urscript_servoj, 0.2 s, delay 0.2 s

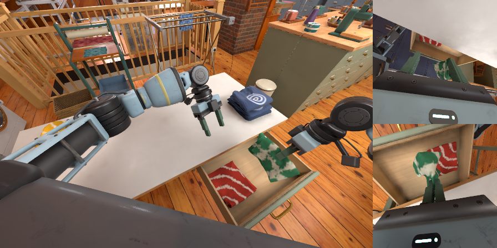R joints 96 60 -73 110 95 -85 9, 453 -260 904, -9 27 -96, -61 74 27, 4. L joints 98 10 -71 62 105 -89 -77, 523 -28 907, -40 -47 -78, 79 -61 -4, 70. Torso joints 415. Base. Head 12 50. Camera 185 16 1317, 63 13 -77, 21 -98 0
servoj([1.6745, 1.0429, -1.2666, 1.9152, 1.6612, -1.4900, 0.1650]) # right
rq_move(246) # right
servoj([1.7126, 0.1702, -1.2415, 1.0768, 1.8353, -1.5571, -1.3509]) # left
rq_move(92) # left
set_torso([0.415])
set_base([0.000, 0.000, 0.0000])
set_head([0.2107, 0.8735])

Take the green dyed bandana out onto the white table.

servoj([1.6742, 1.0428, -1.2665, 1.9149, 1.6619, -1.4900, 0.1641]) # right
rq_move(255) # right
servoj([1.7128, 0.1707, -1.2416, 1.0777, 1.8351, -1.5570, -1.3501]) # left
rq_move(185) # left
set_base([0.000, 0.000, 0.0004])
